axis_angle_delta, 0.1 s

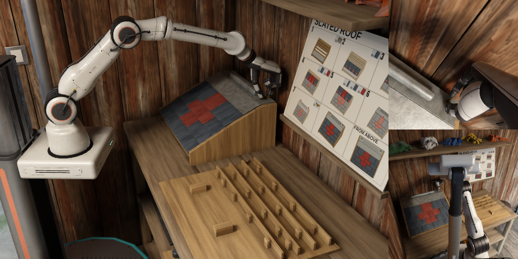R 822 300 236, 8 3 -100, 90 43 8, 5, tips 20 46 177, 23 85 177, 9 62 106, -14 57 94, -30 55 85. Base. Camera 689 -1356 928, -9 88 -46, 100 8 -4

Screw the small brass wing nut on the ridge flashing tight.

position: 0.0 -0.1 -0.1; rotation: 0.04 0.21 -0.98 8.2; gripper: 0.1; thumb: 0.3 1.8 -0.6; index: 0.1 -1.5 -0.4; middle: 0.0 -0.1 -0.5; ring: 0.0 0.0 -0.4; little: 0.1 0.1 -0.4
base: 0.0 0.0 0.0
